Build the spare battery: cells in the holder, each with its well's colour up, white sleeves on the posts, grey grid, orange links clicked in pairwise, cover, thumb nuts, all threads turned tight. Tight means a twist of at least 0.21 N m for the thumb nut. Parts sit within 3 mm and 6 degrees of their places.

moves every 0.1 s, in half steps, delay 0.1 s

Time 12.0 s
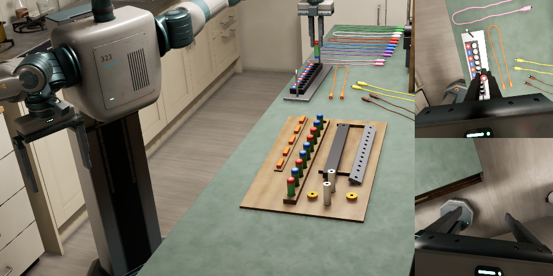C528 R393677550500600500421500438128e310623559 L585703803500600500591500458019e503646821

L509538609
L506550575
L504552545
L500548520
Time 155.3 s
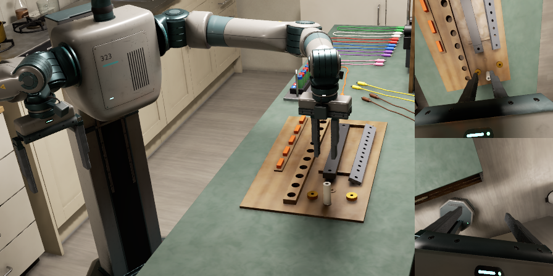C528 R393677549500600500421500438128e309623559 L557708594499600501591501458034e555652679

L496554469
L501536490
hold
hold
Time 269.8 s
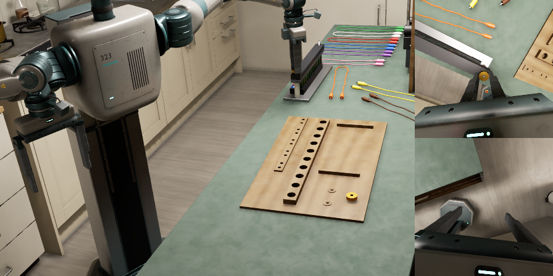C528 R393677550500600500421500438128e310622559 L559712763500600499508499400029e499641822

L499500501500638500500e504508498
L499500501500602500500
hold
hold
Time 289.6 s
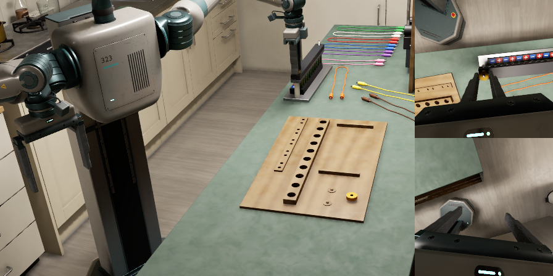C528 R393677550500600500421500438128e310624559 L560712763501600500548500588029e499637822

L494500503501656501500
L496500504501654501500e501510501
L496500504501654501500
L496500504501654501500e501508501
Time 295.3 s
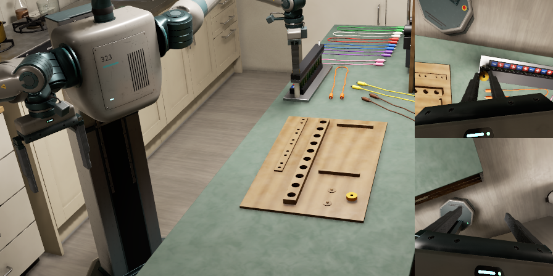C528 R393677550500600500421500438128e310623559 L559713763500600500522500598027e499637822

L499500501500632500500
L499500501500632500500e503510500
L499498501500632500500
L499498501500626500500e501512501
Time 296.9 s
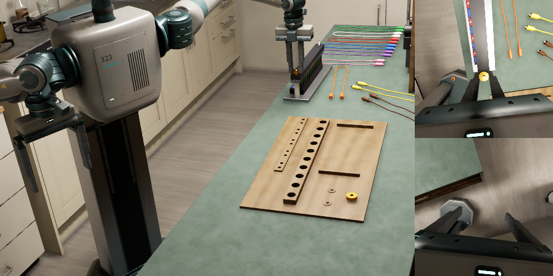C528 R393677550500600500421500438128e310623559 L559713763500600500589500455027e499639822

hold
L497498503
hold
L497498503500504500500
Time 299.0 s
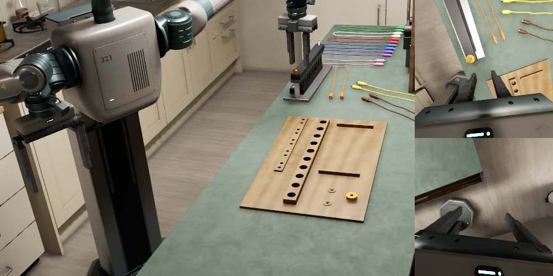C528 R393677549500600500421500438128e310623559 L561699744500600501584500446044e511638816

L508516347500456500500
L509520346499454499500
L509518346499454499500
L509520346499454499500
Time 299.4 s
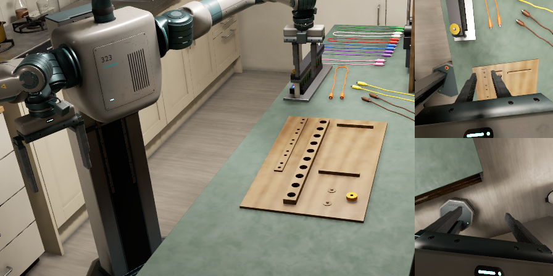C528 R393677550500600500421500438128e310623559 L563701720500600501595500468044e531641801

L509518346499454499500
L509520346499454499500
L509518346499454499500
L509518346499454499500e575534355
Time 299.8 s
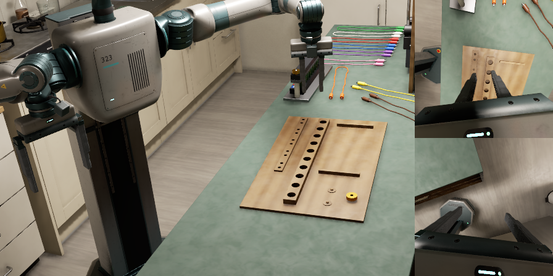C528 R393677550500600500421500438128e310623559 L565705695500600501600500493044e548647781

L509518346499454499500e565532349
L509518346499454499500e555526347
L509518346499456499500e545528346
L509518346499456499500e535524348
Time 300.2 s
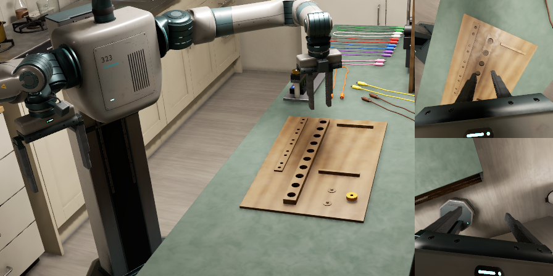C528 R393677550500600500421500438128e310623559 L567708671500600501598500518044e559652757

L511520347499456499500e526522342
L511518347499454499500
L511518347499454499500
L511518347499454499500
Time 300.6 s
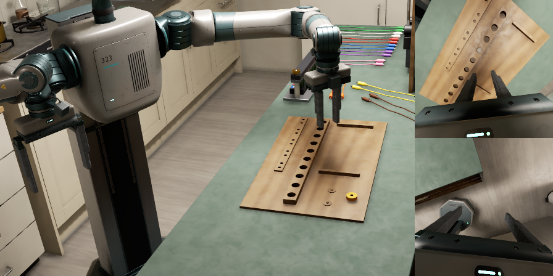C528 R393677549500600500421500438128e310624559 L569711646499600501591500542044e564656733

L511518347499454499500
L511518347499454499500
L511520347499456499500
L512524348497456497500
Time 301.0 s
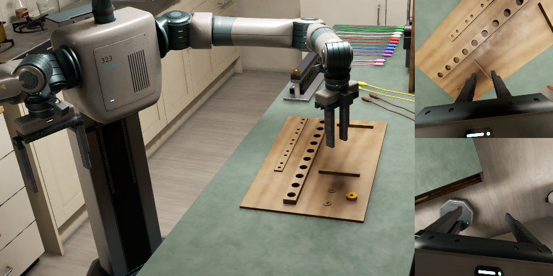C528 R393677549500600500421500438128e310624559 L571714622499600501578500563044e564658709

L511532353497456497500
L511542361498456496500
L509556384500462497500
L508566411499472499500
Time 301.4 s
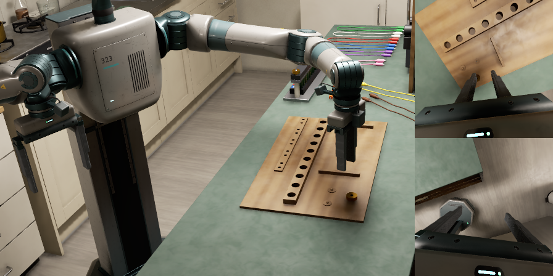C528 R393677549500600500421500438128e310624559 L572720598499600501560500580044e557659684

L506564445499484499500
L506556473497492497500
L505536491
L503520500
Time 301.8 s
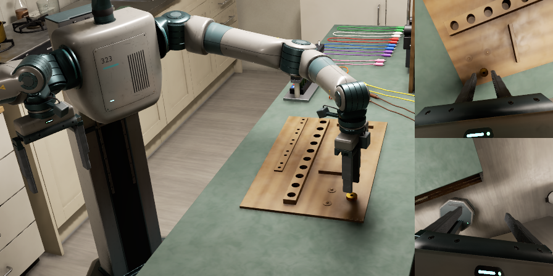C528 R393677549500600500421500438128e310624559 L573729589499600501552500585044e550663671

hold
hold
hold
hold
hold
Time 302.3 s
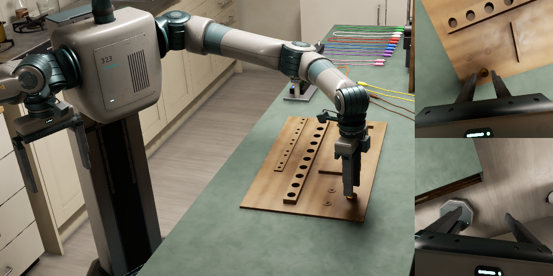C528 R393677549500600500421500438128e310624559 L573731588500600500552500585044e550664671

hold
L500498506
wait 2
L502498504
hold
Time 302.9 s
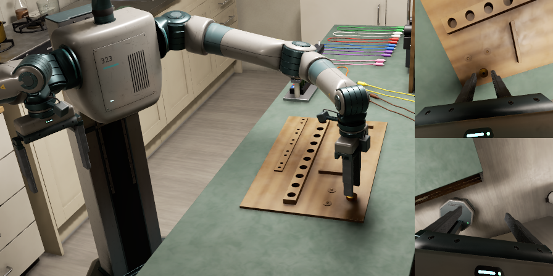C528 R393677549500600500421500438128e310624559 L573731589500600500552500585044e550664671

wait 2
L499512501
L499526501
L499536501
L500534503
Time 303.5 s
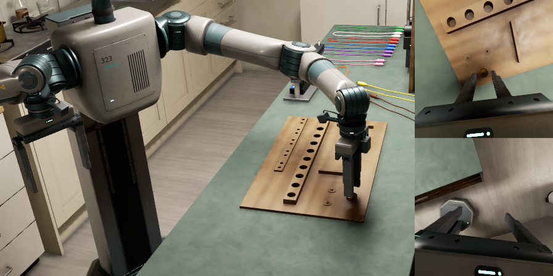C528 R393677549500600500421500438128e310624559 L573733589500600500552500585044e550665671

L500522503
L500512503
hold
L499500504500500500460
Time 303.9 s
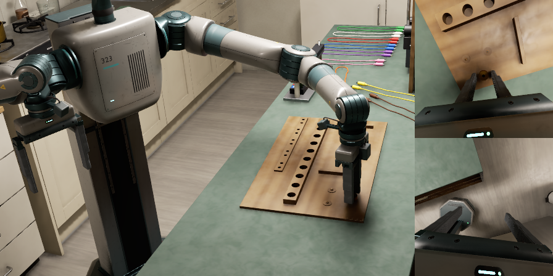C528 R393677549500600500421500438128e310624559 L574737589500600500552500585044e550667671

L499498504500500500460
L499498504500500500472
L500498503
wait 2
L500484503
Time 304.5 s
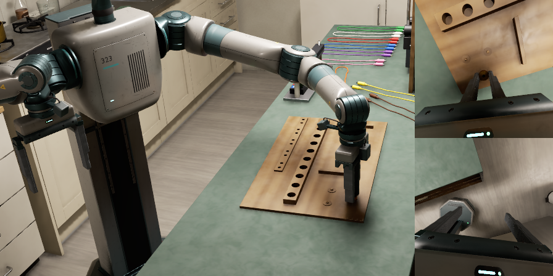C528 R393677549500600500421500438128e310624559 L574737589500600500552500585028e550667671

L500466506500498500500
L500442520500494500500
L502426538500486500500
L506424566500474500500
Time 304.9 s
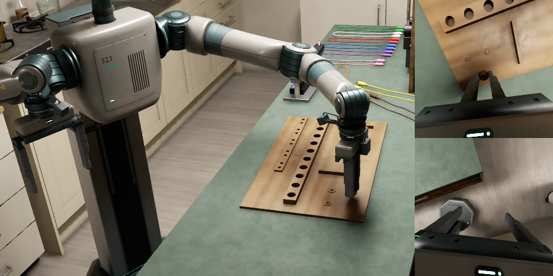C528 R393677549500600500421500438128e310624559 L574732590500600500551500586028e550665672

L508432590499462501500
L510448612500454503500
L510462620500450503500
L510472626501448501500
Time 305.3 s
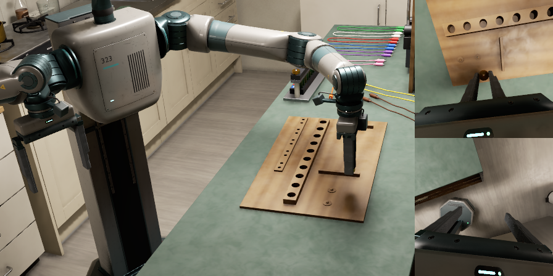C528 R393677549500600500421500438128e310624559 L575722603500600499533500595028e557662685

L508478627501448501500
L510480629501448501500
L510480629501448501500
L510482629501448501500
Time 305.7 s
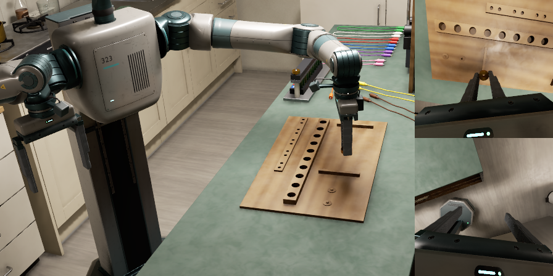C528 R393677549500600500421500438128e310624559 L577719623500600500505500600028e562662704

L510482629501448501500
L510482629501448501500
L508482627501448501500
L508482627500448500500
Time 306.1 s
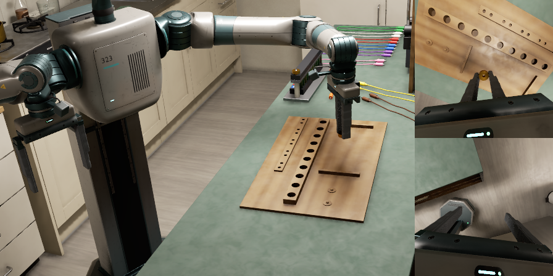C528 R393677549500600500421500438128e310624559 L578716643500600500476500597028e564661724

L508482627500448500500
L508482627500448500500
L510482626501448501500
L510482626501448501500
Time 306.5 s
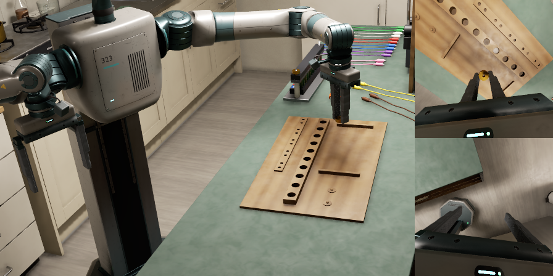C528 R393677550500600500421500438128e310624559 L580714663501600500450501587028e563658743

L510480626501448501500
L508480627500448500500
L508480627500448500500
L508480627500448500500
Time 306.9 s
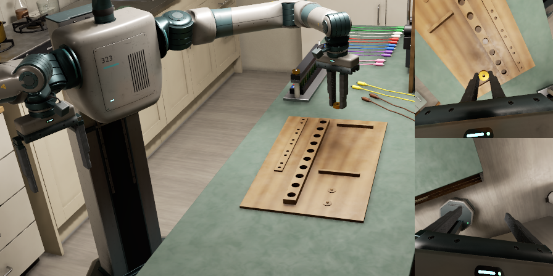C528 R393677550500600500421500438128e310624559 L582711682500600500427500569028e558655761

L508482627501450501500
L510482626501450501500
L510480626500448500500
L510480626500448500500
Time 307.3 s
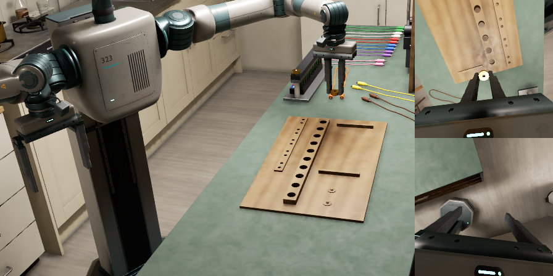C528 R393677550500600500421500438128e310624559 L584708702500600500411500546028e550649778

L508480627500448500500
L507480626500448500500
L510480626501448499500e437468572
L510480626501448499500e436472566
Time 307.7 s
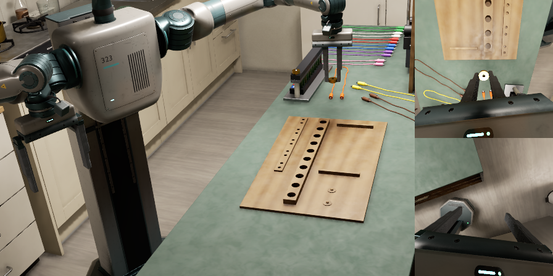C528 R393677550500600500421500438128e310624559 L585706722500600500402500519028e540642792

L508482627501448501500
L508482627501448501500
L507482626500448500500
L507482626501448499500
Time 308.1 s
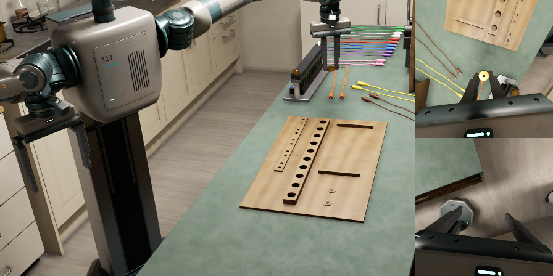C528 R393677550500600500421500438128e310623559 L587703742499600500400499491028e530638802

L507480626501448499500
L510480626501448499500e448486536
L510480626501448499500
L510482626500448500500
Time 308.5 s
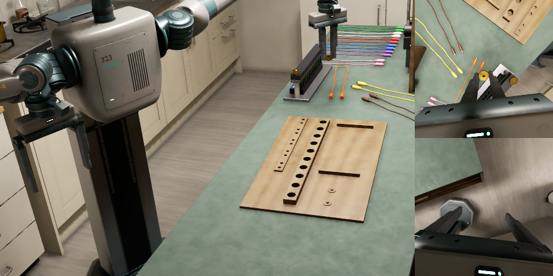C528 R393677550500600500421500438128e310623559 L589700761500600500407500463028e520633809

L508482627500448500500
L507480626500450500500
L507480626501448499500
L507480626501448499500e471494516
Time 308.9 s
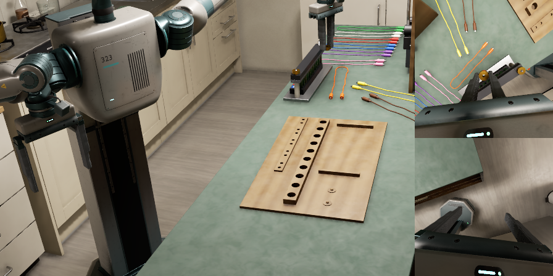C528 R393677550500600500421500438128e310623559 L591698781500600499421499438028e513631814

L508480627501448499500
L508480627501448499500
L508482627503448500500
L508484624503448500500
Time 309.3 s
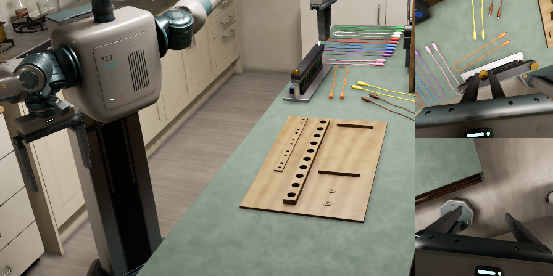C528 R393677550500600500421500438128e310623559 L592695801500600499442500419028e509630816

L508488624503448500500
L508498624501450499500e513506495
L507510620501452499500e517514494
L506526600501462499500
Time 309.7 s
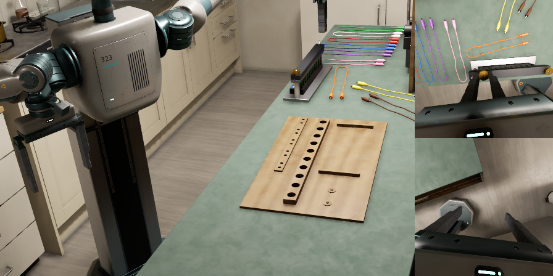C528 R393677550500600500421500438128e310623559 L594694820500600500467500406028e509629816

L505538576501472499500
L501542548
L499536524
L497524511
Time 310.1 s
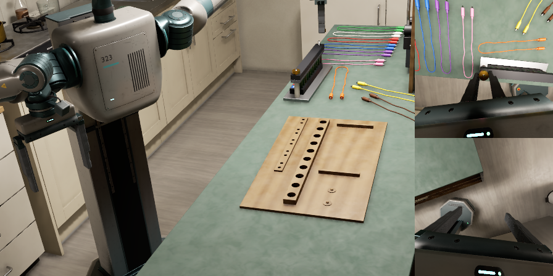C528 R393677550500600500421500438128e310623559 L595700832500600500481500402028e512632815

L499512504
L497506503
hold
hold
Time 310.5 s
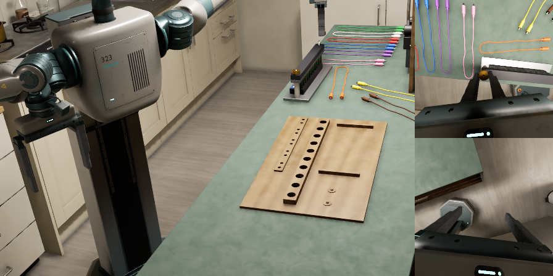C528 R393677550500600500421500438128e310623559 L595703833500600500482500402028e512634815

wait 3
L496496499
L494496497
hold
L494496497
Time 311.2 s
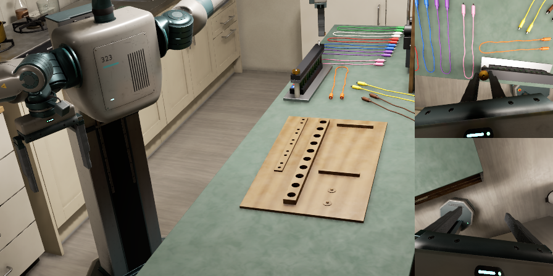C528 R393677550500600500421500438128e310623559 L595703833500600500482500402028e512634815

hold
hold
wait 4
L490504502
L483510503
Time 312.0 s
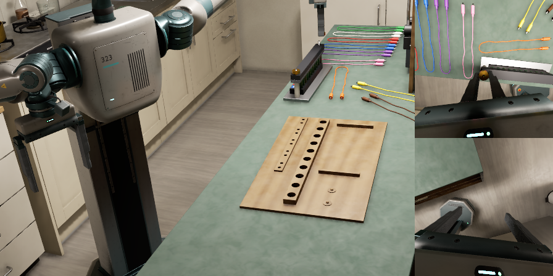C528 R393677550500600500421500438128e310623559 L595703833500600500482500402028e511633815

L480516503
L480516503
L486516500
L492512500
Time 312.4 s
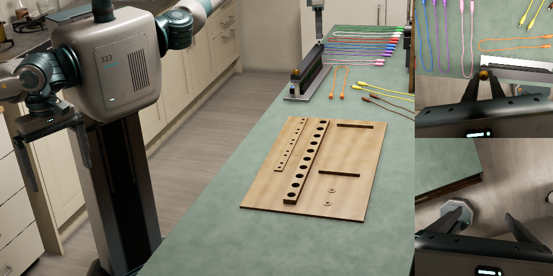C528 R393677550500600500421500438128e310623559 L592706833500600500482500402028e509634816

L496510499
L497508500
L497508500
L496506502
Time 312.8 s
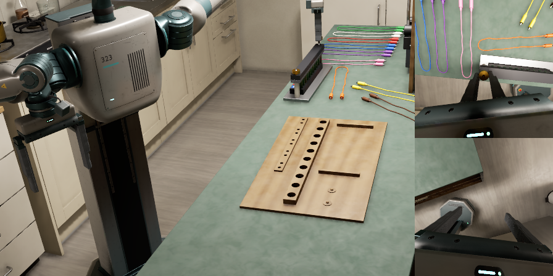C528 R393677550500600500421500438128e310623559 L592708833500600500482500402028e508634817

L496510502
L497512500
L497514500
L497512500500508500500
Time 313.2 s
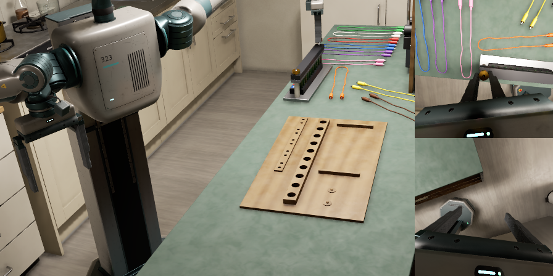C528 R393677550500600500421500438128e310623559 L592710833500600500482500402028e508635817

L499508501500546500500e501516501
L499504501500590500500e501518501
L497500500500624500500
L497500500500642500500
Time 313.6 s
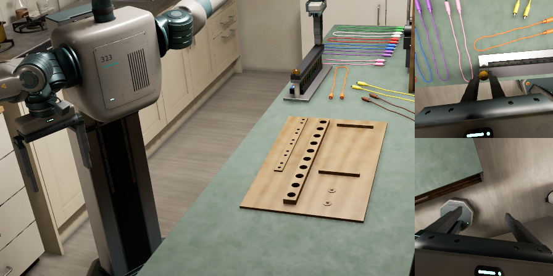C528 R393677550500600500421500438128e310623559 L592711833500600500456500410028e509637817

L497500500500648500500e501510501
L497500500500650500500
L497500500500650500500e501512501
L497500500500652500500
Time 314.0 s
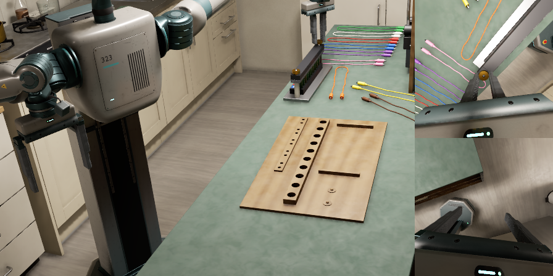C528 R393677550500600500421500438128e310624559 L592711833500600500405500469028e509638817

L497500500500652500500e501512501
L496500499500652500500
L496500499500652500500e500512503
L496500499499652501500
